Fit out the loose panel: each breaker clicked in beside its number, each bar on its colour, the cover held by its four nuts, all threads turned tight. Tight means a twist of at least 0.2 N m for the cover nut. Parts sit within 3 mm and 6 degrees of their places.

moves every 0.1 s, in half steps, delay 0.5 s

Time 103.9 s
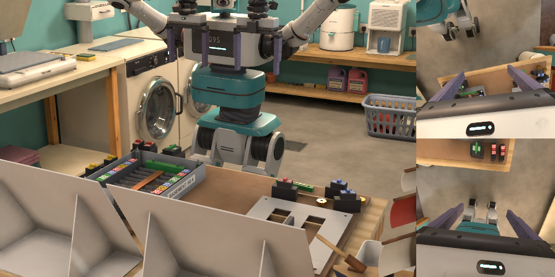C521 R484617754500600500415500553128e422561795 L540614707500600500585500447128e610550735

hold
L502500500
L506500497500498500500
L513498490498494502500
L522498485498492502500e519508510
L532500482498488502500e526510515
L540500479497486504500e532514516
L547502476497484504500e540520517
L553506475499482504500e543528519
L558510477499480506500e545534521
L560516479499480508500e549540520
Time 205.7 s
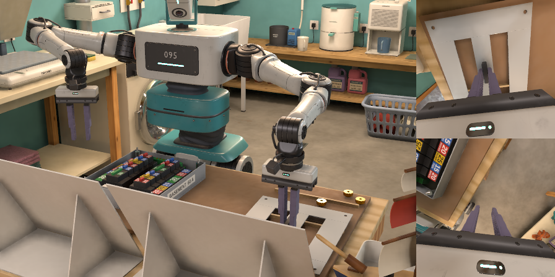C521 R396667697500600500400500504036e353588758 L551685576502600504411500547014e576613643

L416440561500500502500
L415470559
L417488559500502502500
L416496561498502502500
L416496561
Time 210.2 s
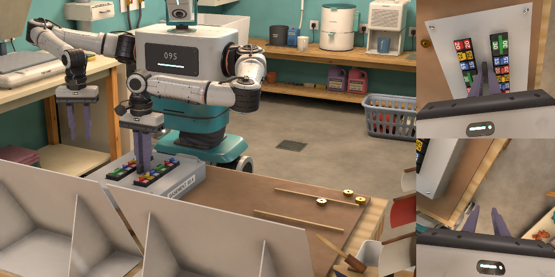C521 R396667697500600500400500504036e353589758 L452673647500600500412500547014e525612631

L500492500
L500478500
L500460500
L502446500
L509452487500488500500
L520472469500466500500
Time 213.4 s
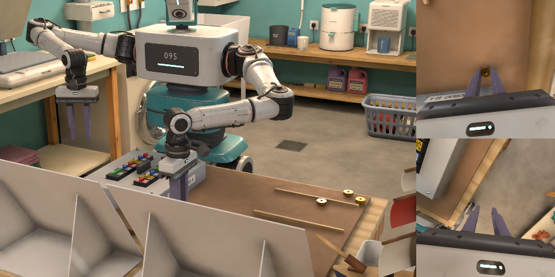C521 R396667697500600500400500504036e353589758 L480688602500600500454500411026e549618633

L475414510500498500500e482460493
L441424524500492500500e453462491
L412448537500488500500
L395474545500486498500
L387490547500484500500
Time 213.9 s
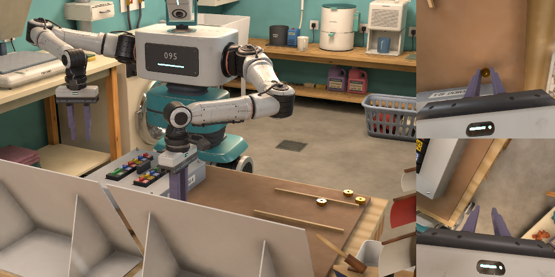C521 R396667697500600500400500504036e353589758 L480682602500600500454500411026e549616632

L387500547500484500500
L387500547500484502500
L387500547500484502500
L387500547498486502500
L387500547498486502500
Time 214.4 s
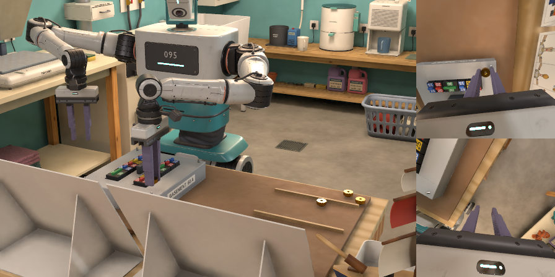C521 R396667697500600500400500504036e353588758 L459667611501600500462500407026e533609631

L393500545498486502500
L418502535500488500500
L447504521500492500500
L474504508
L492502502498500502500
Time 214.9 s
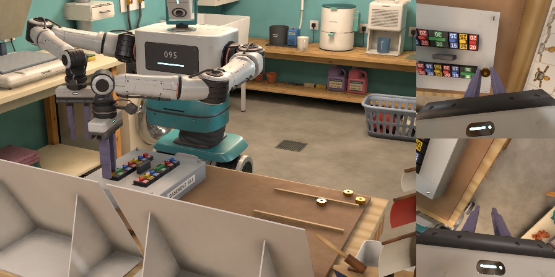C521 R396667697500600500400500504036e353588758 L427667624500600500476500403026e503608637

hold
hold
hold
hold
L500510498
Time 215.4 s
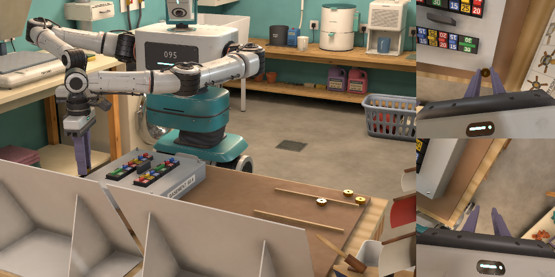C521 R396667697500600500400500504036e353588758 L411668631501600500484500401026e483606650

L498520498
L498522498
L498518498
L500512500
L500508500500508500500
L500504498498548500500
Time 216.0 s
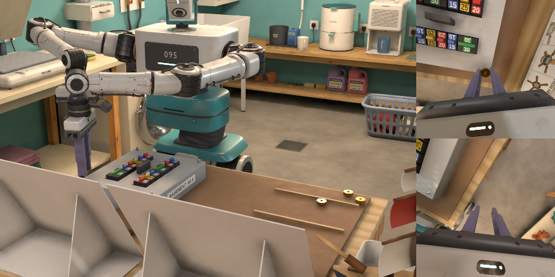C521 R396667697500600500400500504036e353588758 L411670631500600500484500401026e484606650

L500500498500592500500
L500502498500612500500
L500502498500614500500
L500502498500614500500
L500502498500616500500
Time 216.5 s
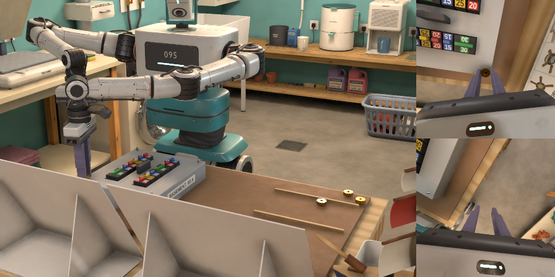C521 R396667697500600500400500504036e353588758 L411673631500600500477500403026e483608650

L500502498500616500500
L500502498500616500500
L498502498500616500500
L498502498500616500500
L498502498500616500500
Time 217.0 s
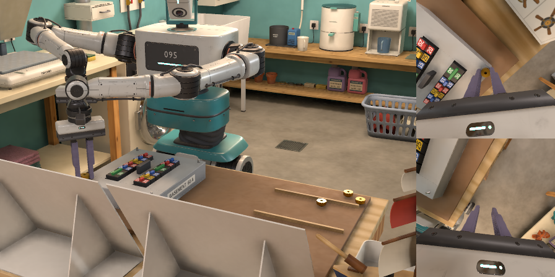C521 R396667697500600500400500504036e353588758 L411673631500600500404500472026e483608650

L498502498500616500500
L498502498500616500500
L498502498500616500500
L496502498500616500500
L496502500500616500500
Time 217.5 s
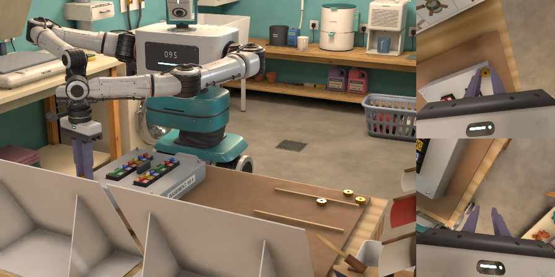C521 R396667697500600500400500504036e353588758 L411673631500600500432500573026e484607650

L496502500500616500500
L498502500500616500500
L498502500500616500500
L498502500500616500500
L498502500500616500500
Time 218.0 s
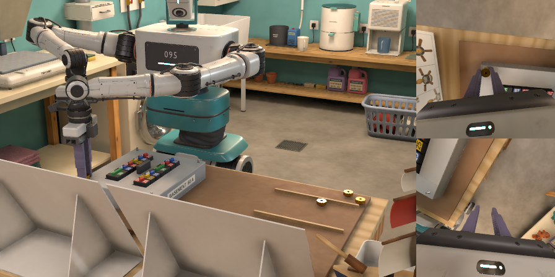C521 R396667697500600500400500504036e353588758 L411673631500600500535500594026e483607650

L498502500500616500500
L498502500500616500500
L500502500500616500500
L500502500500616500500
L500502500500608498500
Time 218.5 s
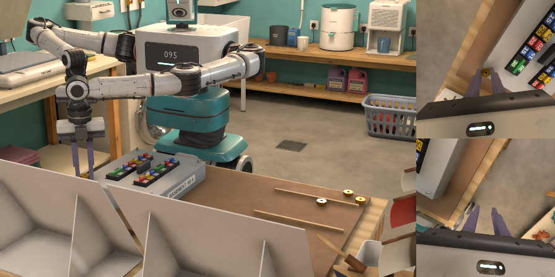C521 R396667697500600500400500504036e353588758 L411673631500600499599500511026e484606650

L500502500500566498500
L500502500500522500500
L500502500500504500500
hold
hold
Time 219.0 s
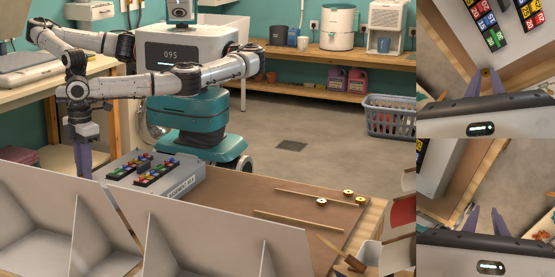C521 R396667697500600500400500504036e353588758 L411673631500600500556500417026e484606650

L500502500500500500510
L500502500500500500508
hold
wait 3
L500496500
L500484500
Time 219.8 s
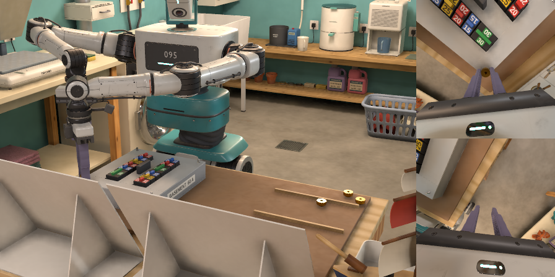C521 R396667697500600500400500504036e353588758 L411673631500600500538500408026e484606650

L502472500500498500500
L512464499500492500500
L526464496500482500500
L556480495500462500500
L586494493500442500500e592510438
